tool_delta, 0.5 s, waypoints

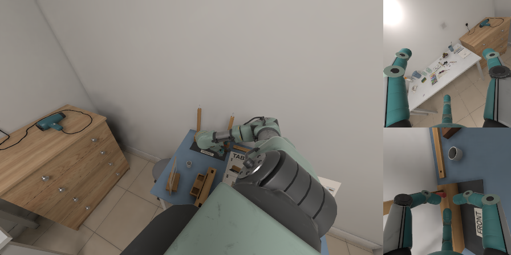R 199 690 576, 58 70 42, -71 69 -17, 26, tips 0 -21 132, 18 10 132, -18 11 132. L -538 124 -396, -76 30 57, 61 4 79, 142, tips 0 82 147, 71 -41 147, -71 -41 147. Base. Head -48 43. Camera 789, 0 68 73, 100 0 0

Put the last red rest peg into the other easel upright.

R567431494492535442502t500499500i501501500m499500500 L500500500500500500500 B500500500 E500500
